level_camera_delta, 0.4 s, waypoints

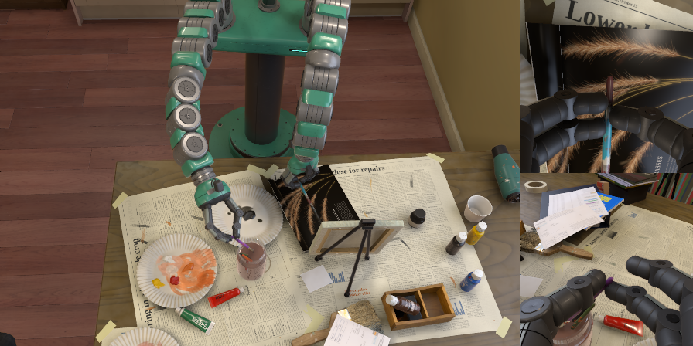R -32 1128 583, 47 40 -79, -82 -15 -56, 7, tips 0 -9 146, 12 25 147, -12 6 145. L 165 1306 857, -3 100 0, 93 3 37, 1, tips 0 11 130, 12 -7 130, -12 -7 130. Camera 1365, 3 83 56, 100 -3 0

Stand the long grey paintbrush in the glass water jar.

R473421507490508489493t500502499i500501500m500496499 L492421496501482516499t500496497i500504498m500503498
